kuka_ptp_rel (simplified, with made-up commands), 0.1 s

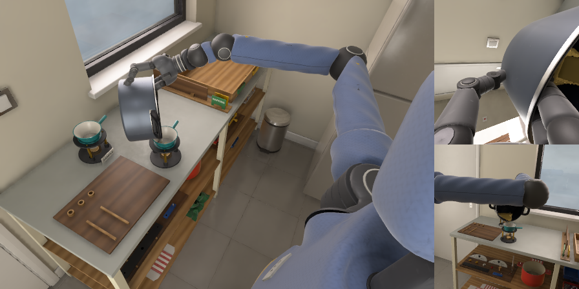R joints 97 73 -95 110 -25 11 -95, 871 -312 1275, 61 68 -40, -24 -32 -92, 0, tips 0 -10 175, 15 9 178, -15 9 178. Torso joints 786. Base. Camera 178 181 1825, 36 -59 -72, -80 -59 8

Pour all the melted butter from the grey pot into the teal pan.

PTP_REL {A1 -0.24, A2 0.34, A3 0.08, A4 0.14, A5 0.52, A6 0.18, A7 -0.02}
SET_thumb({thumb_x 0.0, thumb_y -0.9, thumb_z 1.0})
